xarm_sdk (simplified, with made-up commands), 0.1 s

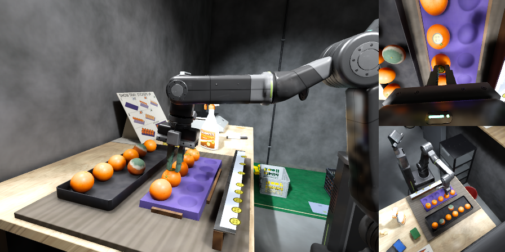R 121 -558 87, 1 -11 -99, -9 99 -11, 16. Base. Camera 628 -317 319, -91 -36 -19, -37 93 5
arm.set_servo_cartesian([121.5, -557.7, 87.3, -173.9, 0.1, -175.0])
arm.set_gripper_position(123)
base.move(0.0, 0.0, 0.0)

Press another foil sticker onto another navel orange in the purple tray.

arm.set_servo_cartesian([121.2, -556.5, 83.7, -173.9, -0.1, -175.1])
arm.set_gripper_position(121)
base.move(-0.2, 0.0, 0.0)
